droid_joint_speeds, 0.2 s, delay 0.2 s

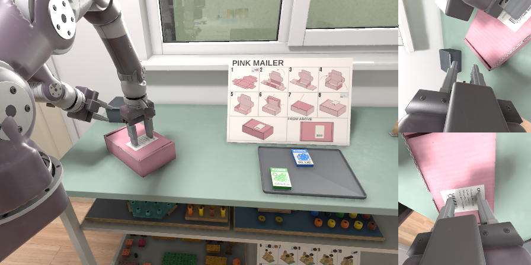R joints -23 64 0 87 4 28 -56, 491 1 78, 1 4 -100, 97 -26 0, 49. L joints -17 4 80 86 -152 40 83, 473 130 149, 75 8 -66, -65 -7 -75, 31. Torso joints 731. Base. Camera -24 -525 524, 73 44 -52, 49 -87 -4

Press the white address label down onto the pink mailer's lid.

[0.00, -0.03, 0.00, 0.02, 0.00, 0.02, 0.00, 0.48, 0.02, 0.05, -0.21, 0.03, 0.36, -0.17, -0.23, 0.53, -0.001, 0.000, 0.000, 0.00]
